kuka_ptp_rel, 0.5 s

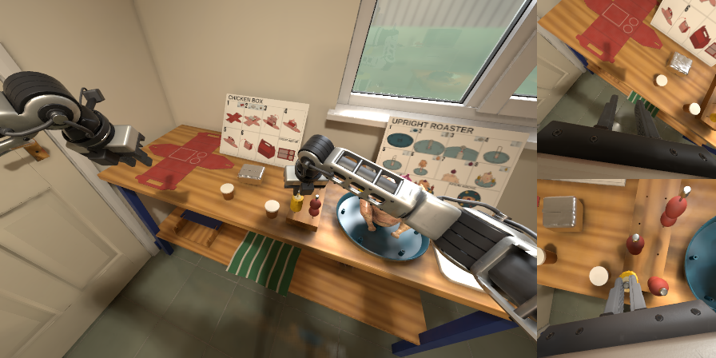R joints 61 17 -67 84 -135 85 51, 547 -41 142, 36 7 -93, 14 -99 -2, 11. L joints 75 79 -66 117 -110 78 46, 466 371 284, 50 7 -86, 14 -99 0, 30. Torso joints 475. Base. Head 6 41. Camera 124 9 556, 75 8 -66, 11 -99 0

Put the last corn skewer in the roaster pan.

R: PTP_REL {A1 8.28, A2 1.60, A3 5.14, A4 5.09, A5 7.38, A6 10.75, A7 0.02}
R: GRIP(0.3)
